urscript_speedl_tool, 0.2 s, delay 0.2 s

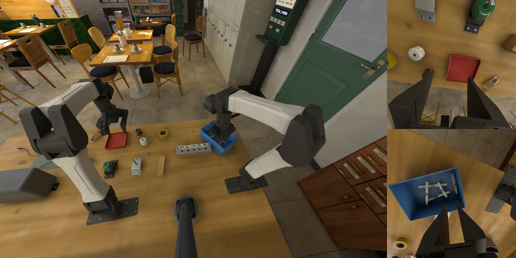R 169 518 394, 9 100 -1, 62 -7 -78, 22. L -396 526 408, -3 100 2, -99 -3 -13, 75. Camera 641, 0 77 64, 100 0 0

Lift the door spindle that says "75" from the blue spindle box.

speedl(in_tool([0.035, 0.000, 0.032, -0.12, -0.17, -0.03]), a=5) # right
rq_move(200) # right
speedl(in_tool([0.000, 0.000, 0.000, 0.00, 0.00, 0.00]), a=5) # left
rq_move(0) # left
